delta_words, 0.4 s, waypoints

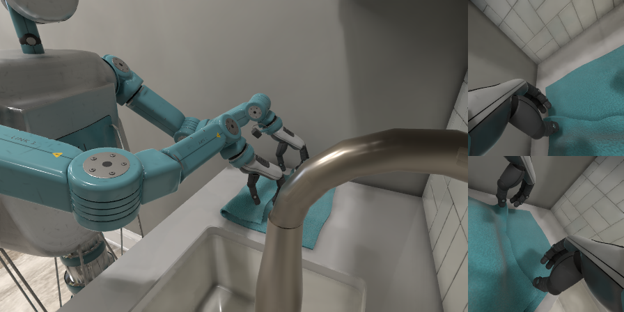R 79 399 562, 3 100 0, 100 -3 -3, 30, tips 15 24 124, 21 70 125, 4 69 125. L 177 398 735, 3 100 0, -99 3 13, 30, tips 15 -24 124, 21 -69 125, 4 -69 125. Base. Camera 460, -1 43 90, 100 1 0

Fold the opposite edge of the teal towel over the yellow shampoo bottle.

R right 79 down 12 near 51 tipaway 0 close 2t500501500i500499500m500499500 L right 79 down 13 near 46 tipright 1 close 1t500499500i500500500m500501500 B500500500
